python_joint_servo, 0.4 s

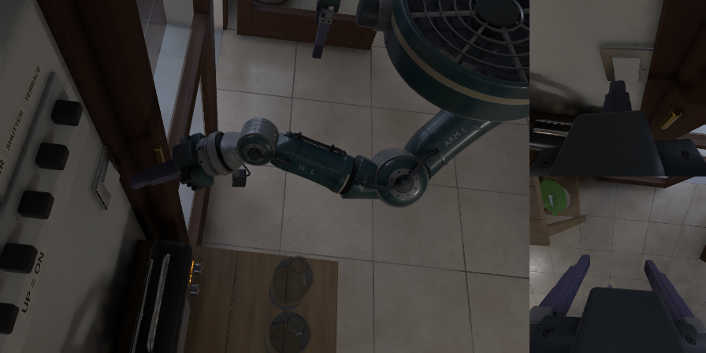R joints 93 7 -82 94 -86 98 -92, 295 15 1247, 0 0 -100, 0 -100 0, 80. L joints 44 40 -31 73 24 -45 30, 583 357 1213, 85 15 -50, 18 -98 0, 0. Torso joints 806. Camera 386 701 1958, -2 -45 -89, -99 -9 7
right.servo_j([1.627, 0.123, -1.435, 1.644, -1.503, 1.708, -1.610])
right.gripper.move(0.080)
left.servo_j([0.764, 0.702, -0.537, 1.273, 0.419, -0.784, 0.520])
left.gripper.move(0.000)
torso.move(0.806)

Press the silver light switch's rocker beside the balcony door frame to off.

right.servo_j([1.627, 0.123, -1.436, 1.645, -1.505, 1.708, -1.610])
left.servo_j([0.395, 0.968, -0.409, 1.788, 0.363, -0.891, 0.788])
left.gripper.move(0.052)
